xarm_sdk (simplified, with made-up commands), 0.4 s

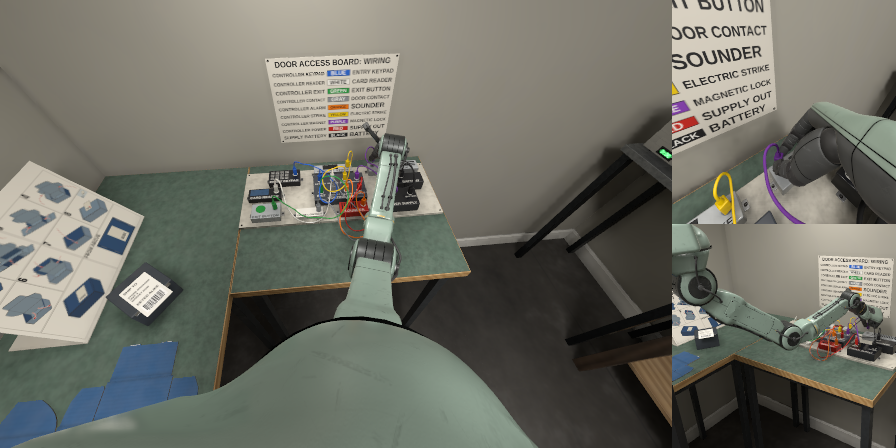R 911 59 939, 31 48 -82, 82 -57 -2, 0, tips 20 43 148, 22 70 150, 8 54 75, -14 51 67. Base. Head 14 53. Camera 102 17 1568, 58 14 -80, 23 -97 0
arm.set_servo_cartesian([911.1, 58.8, 939.1, -178.6, -34.7, 54.6])
arm.set_gripper_position(0)
arm.move_thumb(19.5, 42.8, 148.2)
arm.move_index(21.8, 69.9, 149.9)
arm.move_middle(8.3, 53.7, 75.3)
arm.move_ring(-13.9, 51.4, 67.2)
base.move(0.0, 0.0, 0.0)
head.move(13.5, 53.0)

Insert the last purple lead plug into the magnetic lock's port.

arm.set_servo_cartesian([910.5, 57.6, 932.0, -178.7, -34.8, 54.6])
arm.set_gripper_position(1)
arm.move_thumb(22.5, 48.8, 146.2)
arm.move_index(22.8, 61.9, 146.9)
arm.move_middle(8.2, 53.8, 75.3)
arm.move_ring(-13.8, 50.6, 67.8)
head.move(13.4, 53.1)
